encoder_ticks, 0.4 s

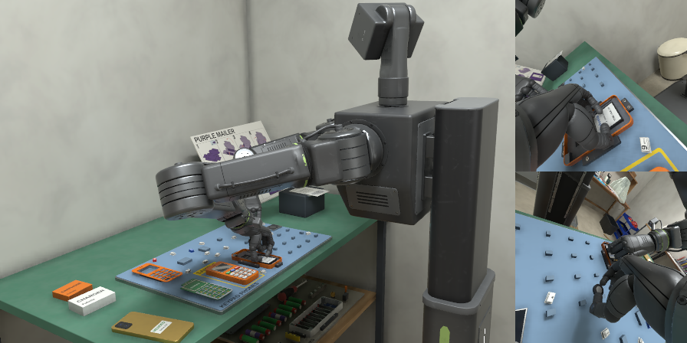R joints 78 26 -94 81 119 -75 -87, 462 -36 45, 0 0 -100, -70 71 0, 8, tips 14 24 91, 15 52 92, 5 37 56, -8 35 49, -18 34 44. L joints 81 51 -109 120 96 -38 -30, 355 81 18, -11 -2 -99, 0 100 -2, 11, tips 14 -21 91, 15 -52 92, 5 -37 62, -8 -34 55, -18 -33 50. Torso joints 729. Base. Camera -352 1107 545, 56 -80 -23, -82 -57 -3
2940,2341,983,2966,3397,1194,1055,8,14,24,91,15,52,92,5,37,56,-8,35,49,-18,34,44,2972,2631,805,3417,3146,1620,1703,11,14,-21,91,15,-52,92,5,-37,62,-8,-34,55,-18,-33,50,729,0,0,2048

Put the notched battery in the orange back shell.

2940,2341,983,2965,3397,1194,1055,0,14,27,90,15,49,91,5,37,56,-8,35,49,-18,34,45,2981,2639,789,3451,3027,1643,1774,1,15,-27,91,16,-43,92,5,-37,62,-8,-34,55,-17,-33,51,729,0,0,2048
